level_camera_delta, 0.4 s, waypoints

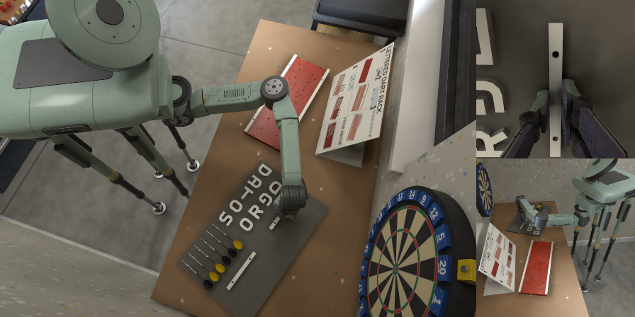R 142 1065 200, 0 100 0, 78 0 -63, 12. Base. Camera 1096, -3 93 37, 100 3 0

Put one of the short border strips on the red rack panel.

R500484501500500500495 B500500500
